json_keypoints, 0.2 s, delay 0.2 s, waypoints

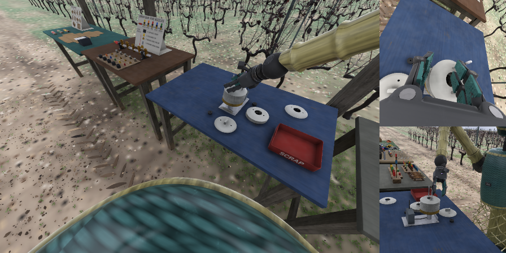R 763 63 193, 43 58 -69, 89 -39 23, 52. Base. Camera 122 30 557, 60 26 -76, 40 -92 0
{"arm": {"points": [711.1, -6.5, 275.9, 730.7, 77.3, 184.9, 794.8, 49.3, 201.3]}, "base": [0.0, 0.0, 0.000]}

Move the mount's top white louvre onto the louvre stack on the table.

{"arm": {"points": [711.8, -6.7, 269.2, 731.8, 77.5, 178.6, 795.8, 49.4, 195.2]}, "base": [0.1, 0.0, 0.000]}
